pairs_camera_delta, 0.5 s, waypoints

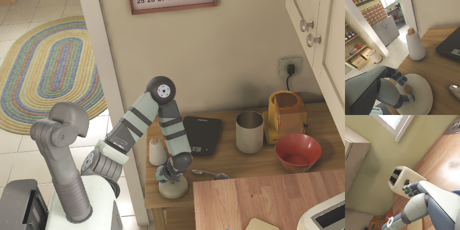R 180 305 1124, 33 -73 60, 91 42 1, 81, tips 13 -10 103, 18 89 104, 3 90 105, -11 90 102. L -2 232 1707, 36 49 79, 89 7 -45, 32, tips 12 -17 105, 20 -62 105, 5 -61 105, -8 -34 55. Camera 1337, -10 -75 -65

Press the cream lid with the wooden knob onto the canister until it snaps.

R: position x=-1 y=+0 z=+0 rotation rx=+0.0 ry=+0.1 rz=-0.1 | L: position x=+0 y=+6 z=+5 rotation rx=+0.0 ry=+0.1 rz=-0.1 grip=-1 thumb thumb_x=+0 thumb_y=-1 thumb_z=+0 index index_x=+0 index_y=+1 index_z=+0 middle middle_x=+0 middle_y=+0 middle_z=+0 ring ring_x=+0 ring_y=+0 ring_z=+0
